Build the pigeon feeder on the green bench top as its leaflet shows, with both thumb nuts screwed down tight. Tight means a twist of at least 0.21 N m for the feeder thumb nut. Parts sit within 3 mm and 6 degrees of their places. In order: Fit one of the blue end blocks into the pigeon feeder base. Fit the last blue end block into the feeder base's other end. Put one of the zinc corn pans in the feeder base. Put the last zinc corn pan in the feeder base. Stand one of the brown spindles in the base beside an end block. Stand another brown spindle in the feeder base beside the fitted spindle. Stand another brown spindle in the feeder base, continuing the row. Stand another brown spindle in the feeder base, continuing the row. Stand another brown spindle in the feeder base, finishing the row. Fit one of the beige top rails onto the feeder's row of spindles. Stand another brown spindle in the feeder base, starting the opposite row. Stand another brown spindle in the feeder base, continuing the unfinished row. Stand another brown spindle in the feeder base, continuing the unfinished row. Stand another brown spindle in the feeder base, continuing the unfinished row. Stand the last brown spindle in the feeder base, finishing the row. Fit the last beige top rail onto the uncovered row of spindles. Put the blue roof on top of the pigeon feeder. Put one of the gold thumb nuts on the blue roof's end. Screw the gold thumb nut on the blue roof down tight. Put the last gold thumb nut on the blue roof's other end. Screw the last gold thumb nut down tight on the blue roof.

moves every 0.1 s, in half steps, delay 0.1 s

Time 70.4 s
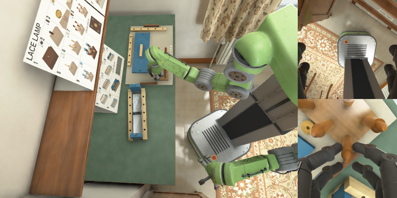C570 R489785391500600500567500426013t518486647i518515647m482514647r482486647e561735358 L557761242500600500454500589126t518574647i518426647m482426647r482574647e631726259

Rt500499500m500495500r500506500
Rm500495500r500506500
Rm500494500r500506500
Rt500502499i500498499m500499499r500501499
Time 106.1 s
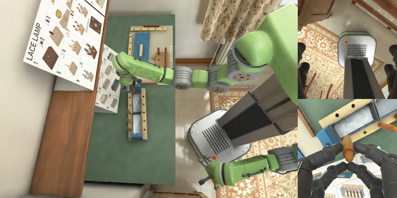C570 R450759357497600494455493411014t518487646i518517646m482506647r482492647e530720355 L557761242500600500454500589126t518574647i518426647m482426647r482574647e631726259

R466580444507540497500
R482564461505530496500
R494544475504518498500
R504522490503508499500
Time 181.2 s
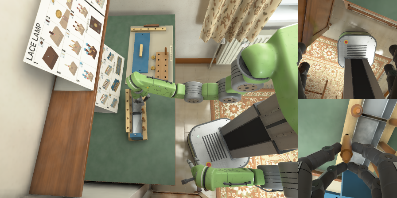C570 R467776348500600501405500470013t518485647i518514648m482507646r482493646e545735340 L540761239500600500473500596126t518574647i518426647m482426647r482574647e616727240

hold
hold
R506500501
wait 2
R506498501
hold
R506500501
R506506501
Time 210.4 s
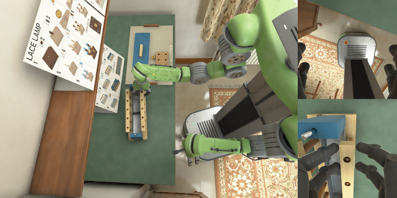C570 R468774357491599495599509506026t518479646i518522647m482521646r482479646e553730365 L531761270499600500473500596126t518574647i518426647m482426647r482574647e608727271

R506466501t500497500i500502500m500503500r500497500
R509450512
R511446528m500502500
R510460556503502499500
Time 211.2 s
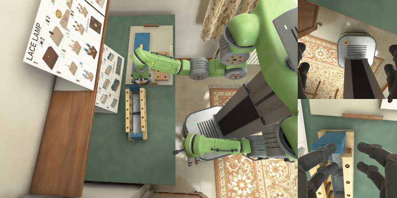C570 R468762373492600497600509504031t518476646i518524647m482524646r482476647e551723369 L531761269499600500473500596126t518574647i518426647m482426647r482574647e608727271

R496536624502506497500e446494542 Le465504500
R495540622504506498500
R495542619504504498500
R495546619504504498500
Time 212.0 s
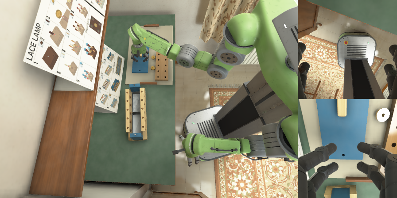C570 R464779423498600498600502498032t518476646i518524647m482524646r482476646e538722389 L531761270499600500473500596126t518574647i518426647m482426647r482574647e608727271

R496538601503504499500
R499530574
R500518549504502500500
R504508521
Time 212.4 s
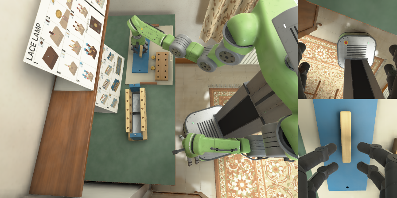C570 R463787444500600498600500496032t518476646i518524647m482524646r482476646e530718401 L531761270499600500473500596126t518574647i518426647m482426647r482574647e608727271

hold
R507500497
hold
hold
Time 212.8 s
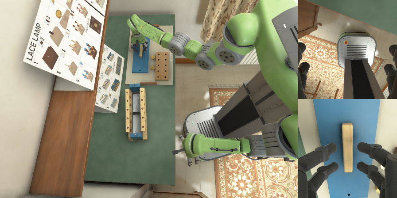C570 R462788447501600500600499495032t518476646i518524647m482524646r482476646e529718403 L531761270499600500473500596126t518574647i518426647m482426647r482574647e608727271

hold
hold
R506498494
hold
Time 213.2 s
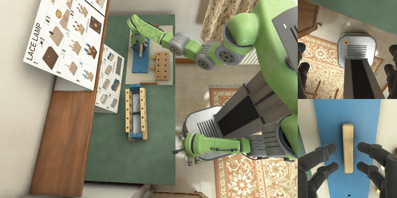C570 R462788447500600500600500495032t518476646i518524647m482524646r482476646e529718403 L531761270499600500473500596126t518574647i518426647m482426647r482574647e608727271

hold
R508498495
hold
hold
R511518497
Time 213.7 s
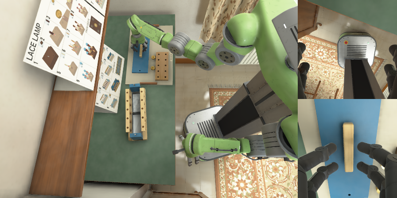C570 R462788447500600500600500495032t518476646i518524647m482524646r482476646e529718403 L531761270499600500473500596126t518574647i518426647m482426647r482574647e608727271

R513536498499502502500
R513540498
R508530498
R508518495
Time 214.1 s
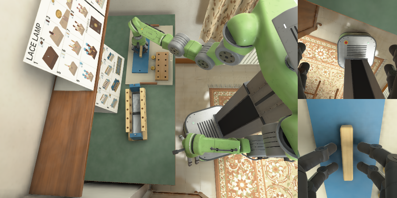C570 R463794447500600499600500494032t518476646i518524647m482524646r482476646e529720403 L531761270499600500473500596126t518574647i518426647m482426647r482574647e608727271

hold
hold
Rt500502500i500497500m500498500r500503500
Rt500504500i500495500m500495500r500505500
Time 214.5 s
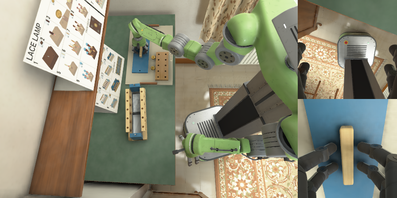C570 R463796447500600499600500494031t518476646i518524647m482524646r482476646e529721403 L531761270499600500473500596126t518574647i518426647m482426647r482574647e608727271

hold
Rt500504500i500495500m500495500r500505500
Rt500504500i500495500m500495500r500505500
Rt500504500i500495500r500505500
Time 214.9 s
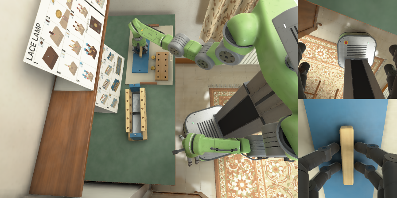C570 R463796447500600499600500494021t518481646i518518647m482518646r482482647e529721403 L531761270499600500473500596126t518574647i518426647m482426647r482574647e608727271

Rt500504500i500495500m500495500r500505500
Rt500504501i500499500m500499500r500505500
Rt500499500i500498499r500502499
Rt500509496i500484494m500485494r500515494
Rt500518491i500471486m500471486r500527486
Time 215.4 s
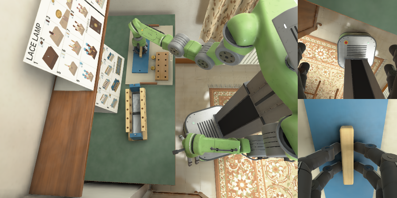C570 R462796447500600499600500494016t518484647i518516647m482517647r482485647e529721403 L531761270499600500473500596126t518574647i518426647m482426647r482574647e608727271

Rt500524487i500464478m500464478r500535478
Ri500465479m500466480r500535479
hold
Ri500466480
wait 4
R509496496
hold
hold
hold
R508484495
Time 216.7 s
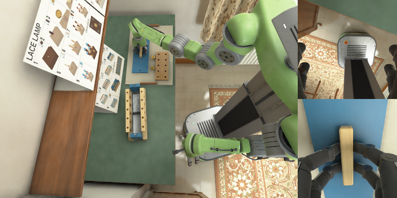C570 R463796447500600499600500494011t518486645i518513646m482514646r482486646e529721403 L531761270499600500473500596126t518574647i518426647m482426647r482574647e608727271

R508470495
R508448486
R508430472497498501500
R505414447490498501500
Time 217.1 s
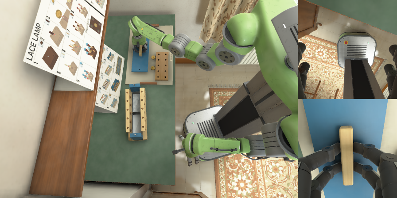C570 R463789446499600499600501494011t518486645i518513646m482514646r482486646e530720402 L531761270499600500473500596126t518574647i518426647m482426647r482574647e608727271

R505410423486498501500
R505414404484496499500
R504424394485496498500
R504434387487496499500
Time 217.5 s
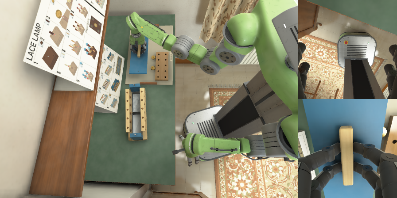C570 R462772430498600491600501496011t518486645i518513646m482514646r482486646e533716397 L531761270499600500473500596126t518574647i518426647m482426647r482574647e608727271

R502442382488496500500
R504452376
R501462372497496498500
R502472367502496497500
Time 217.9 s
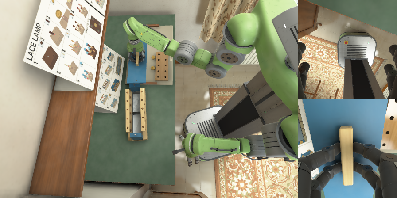C570 R462760406498599486600502498011t518486645i518513646m482514646r482486646e537713387 L531761270499600500473500596126t518574647i518426647m482426647r482574647e608727271

R500476366506496499500
R498480365507498500500
R499484368508498498500
R499486368508496498500
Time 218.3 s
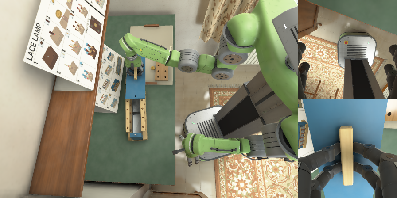C570 R460756379499600491600501500011t518486645i518513646m482514646r482486646e539714375 L531761270499600500473500596126t518574647i518426647m482426647r482574647e608727271

R499488368507496500500
R499492368507496500500
R503498370507498500500
R504508376506498501500
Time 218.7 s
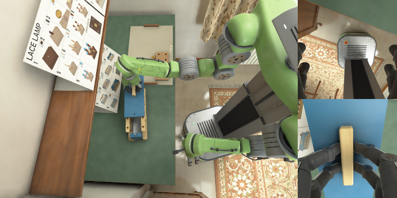C570 R458754349500600498600500503011t518486645i518513646m482514646r482486646e537713361 L531761270499600500473500596126t518574647i518426647m482426647r482574647e608727271

R504516387503498502500
R506520414502498501500
R506520445
R507514476
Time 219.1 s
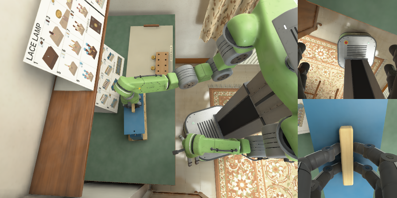C570 R458757331500600501600500504011t518486645i518513646m482514646r482486646e535715353 L531761269499600500473500596126t518574647i518426647m482426647r482574647e608727271

hold
hold
hold
R507506504
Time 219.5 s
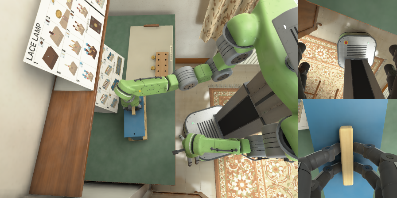C570 R458758329499600500600501504011t518486645i518513646m482514646r482486646e534716352 L531761270499600500473500596126t518574647i518426647m482426647r482574647e608727271

R505514503500502500500
R505518503
R507518504
R508516502
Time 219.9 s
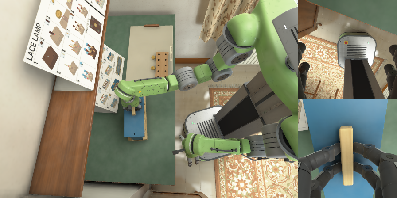C570 R458761329500600500600500503011t518486645i518513646m482514646r482486646e534718352 L531761269499600500473500596126t518574647i518426647m482426647r482574647e608727271

R508516502
R508510502
hold
hold
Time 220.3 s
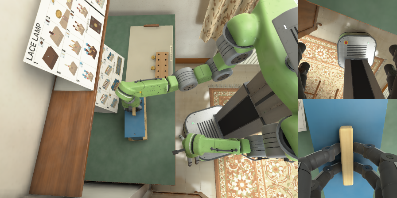C570 R458763330500600500600500503011t518486645i518513646m482514646r482486646e535720352 L531761269499600500473500596126t518574647i518426647m482426647r482574647e608727271

hold
R506500501
hold
R506506501
R508514502
R508518502
R506518501
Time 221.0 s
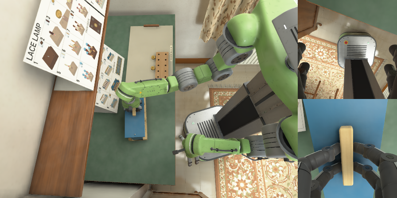C570 R458766330500600500600500503011t518486645i518513646m482514646r482486646e535721352 L531761269499600500473500596126t518574647i518426647m482426647r482574647e608727271

R506512501
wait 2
Rt500512495i500482492m500482492r500519492
Rt500501500i500499500m500499500r500501500
Rt500499500i500501500m500501500r500499500
Rt500499500i500501500m500501500r500499500
